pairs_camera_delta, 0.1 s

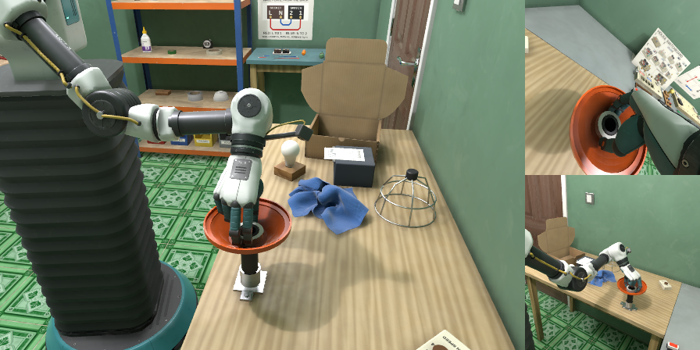R -27 103 710, 1 87 49, -23 48 -85, 48, tips 17 15 124, 24 78 125, 6 78 126, -10 42 56, -22 41 51. Base. Camera 574, -1 -87 -49

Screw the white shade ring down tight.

position x=-1 y=-1 z=-1 rotation rx=+0.1 ry=+4.7 rz=+2.8 grip=-13 thumb thumb_x=+1 thumb_y=+0 thumb_z=+0 index index_x=+1 index_y=+0 index_z=+0 middle middle_x=+1 middle_y=+0 middle_z=+0 ring ring_x=+0 ring_y=-1 ring_z=+0 little little_x=+1 little_y=-1 little_z=+1 | base forward=+0 left=+0 turn_left=+0.0
